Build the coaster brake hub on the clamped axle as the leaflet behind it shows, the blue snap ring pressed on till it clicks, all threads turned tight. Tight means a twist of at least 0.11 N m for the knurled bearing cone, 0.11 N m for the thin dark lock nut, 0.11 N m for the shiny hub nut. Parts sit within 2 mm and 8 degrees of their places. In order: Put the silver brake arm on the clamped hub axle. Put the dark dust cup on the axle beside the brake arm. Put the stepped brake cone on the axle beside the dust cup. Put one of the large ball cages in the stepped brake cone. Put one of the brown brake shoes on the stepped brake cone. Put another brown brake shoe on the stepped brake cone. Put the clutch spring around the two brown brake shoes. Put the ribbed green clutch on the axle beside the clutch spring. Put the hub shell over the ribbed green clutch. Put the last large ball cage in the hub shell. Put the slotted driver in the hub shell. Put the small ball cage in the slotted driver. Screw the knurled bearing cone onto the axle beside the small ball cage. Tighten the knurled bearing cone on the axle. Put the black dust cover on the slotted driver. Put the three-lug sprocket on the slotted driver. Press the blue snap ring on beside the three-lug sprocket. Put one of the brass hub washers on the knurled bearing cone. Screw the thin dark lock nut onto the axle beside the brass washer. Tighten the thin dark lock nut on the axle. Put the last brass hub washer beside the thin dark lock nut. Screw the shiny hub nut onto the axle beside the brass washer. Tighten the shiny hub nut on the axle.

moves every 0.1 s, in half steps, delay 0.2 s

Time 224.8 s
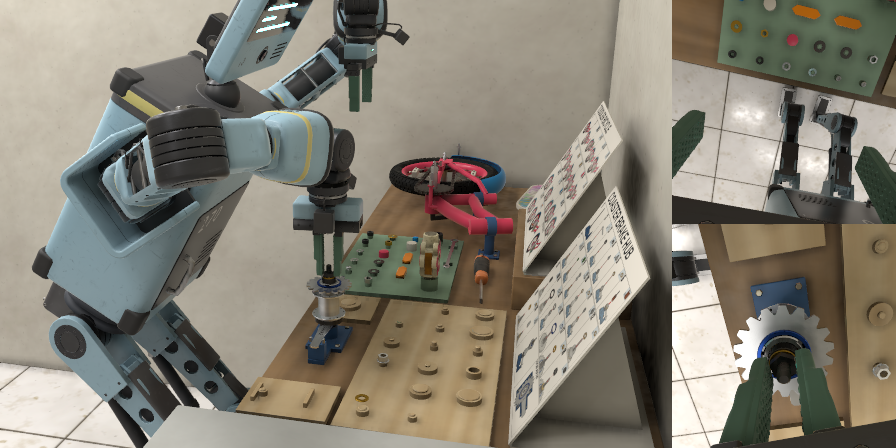C518 R499625562500600501599500483025e454556499 L515571663500600500476500403110e510549732

R498500499500492500500
R498500499500454500500
R500500500498414499500
R500500500498396499500
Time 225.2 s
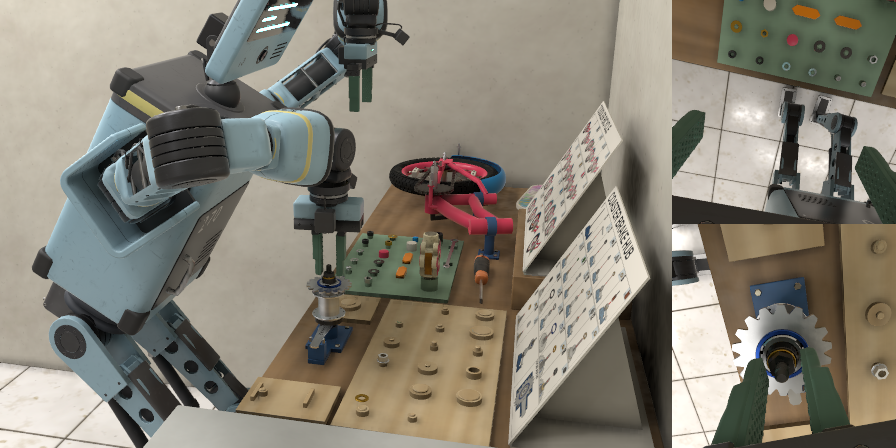C518 R499625561500600501599500489025e454557499 L515571663500600500476500403110e510549732

R500500500500392500500e503512497
R500500500500390500500
R500500500500392500500
R500502500500392500500e503514497
